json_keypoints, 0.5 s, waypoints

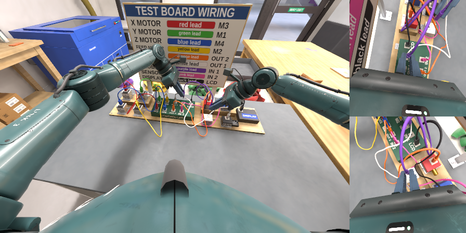R 505 -170 104, 25 54 -81, 90 -43 -1, 10. L 602 -36 107, -11 -54 -83, -98 20 0, 11. Base. Head 0 47. Camera 109 0 464, 68 0 -73, 0 -100 0
{"right": {"points": [475.1, -234.4, 201.1, 491.2, -163.3, 104.5, 518.4, -176.2, 104.3]}, "left": {"points": [615.0, 29.3, 206.3, 586.9, -33.0, 106.5, 616.9, -39.1, 106.6]}, "base": [0.0, 0.0, 0.000], "head": [-0.001, 0.820]}

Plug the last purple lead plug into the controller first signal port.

{"right": {"points": [477.4, -234.9, 181.8, 497.7, -165.5, 85.5, 515.8, -174.0, 85.2]}, "left": {"points": [616.2, 30.1, 186.9, 593.7, -33.7, 87.3, 613.3, -37.6, 87.3]}, "base": [-0.1, 0.1, 0.000], "head": [0.001, 0.820]}
